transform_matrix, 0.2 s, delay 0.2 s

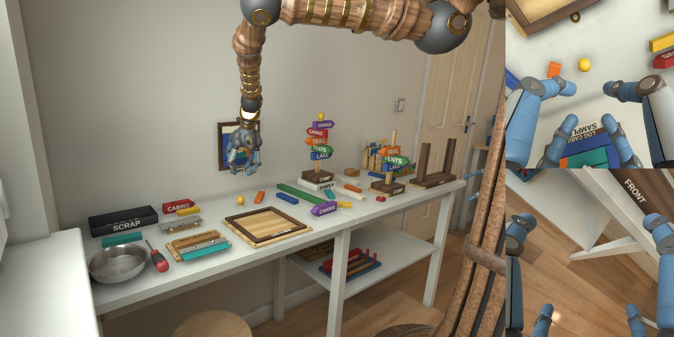R 324 -540 821, 63 9 -77, 12 -99 -1, 195, tips 0 -110 179, 109 0 179, 0 109 179, -109 0 179. L 628 573 985, 26 6 -96, -53 85 -9, 62, tips 0 41 179, 40 0 178, 0 -41 179, -40 1 179. Base. Camera -489 990 1309, 89 -37 -26, -39 -92 1
right matrix: 0.766 0.125 0.630 0.324 0.090 -0.992 0.087 -0.540 0.636 -0.010 -0.771 0.821; gripper: 0.195; thumb: 0.000 -0.110 0.179; index: 0.109 0.000 0.179; middle: 0.000 0.109 0.179; ring: -0.109 0.000 0.179
left matrix: -0.811 -0.526 0.256 0.628 -0.530 0.846 0.059 0.573 -0.247 -0.088 -0.965 0.985; gripper: 0.062; thumb: 0.000 0.041 0.179; index: 0.040 0.000 0.178; middle: 0.000 -0.041 0.179; ring: -0.040 0.001 0.179
base: 0.000 0.000 0.000

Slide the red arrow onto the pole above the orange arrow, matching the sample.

right matrix: 0.766 0.125 0.630 0.324 0.089 -0.992 0.088 -0.540 0.636 -0.011 -0.771 0.820
left matrix: -0.717 -0.658 0.229 0.645 -0.664 0.745 0.062 0.671 -0.211 -0.108 -0.971 0.956; index: 0.041 -0.001 0.178
